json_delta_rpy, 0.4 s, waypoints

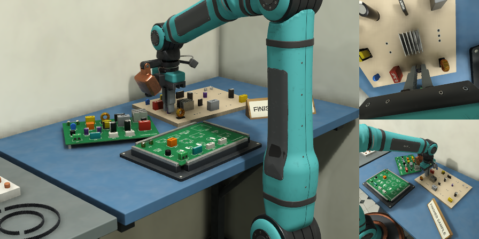R 581 -165 31, 0 0 -100, -98 22 0, 12. Base. Camera -585 1161 601, 61 -72 -33, -77 -64 -1

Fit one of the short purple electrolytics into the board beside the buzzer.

{"arm": {"position": {"x": -0.2, "y": -0.5, "z": 13.0}, "rotation": {"roll": 0.0, "pitch": 0.1, "yaw": 0.0}, "grip": 0.08}, "base": {"forward": 0.1, "left": 0.0, "turn_left": 0.0}}
